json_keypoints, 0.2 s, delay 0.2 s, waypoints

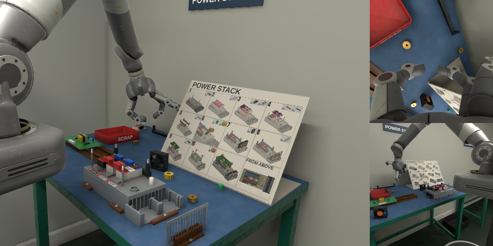R 714 136 120, 31 -14 -94, 63 -71 31, 26, tips 0 -25 157, 30 122 159, 0 24 160, -30 124 157. Base. Camera -209 -564 391, 84 49 -24, 52 -85 6
{"arm": {"points": [676.4, 152.5, 232.6, 699.5, 152.1, 112.6, 728.1, 119.5, 126.9], "thumb": [0.0, -25.3, 157.5], "index": [30.3, 122.2, 159.2], "middle": [0.0, 23.7, 160.1], "ring": [-30.3, 124.4, 156.8]}, "base": [0.0, 0.0, 0.000]}

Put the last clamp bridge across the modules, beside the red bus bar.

{"arm": {"points": [746.5, 156.5, 226.8, 791.1, 155.5, 113.1, 797.0, 111.7, 125.0], "thumb": [0.0, -25.5, 157.4], "index": [30.3, 124.8, 156.8], "ring": [-30.3, 123.9, 157.4]}, "base": [0.3, 0.0, 0.000]}
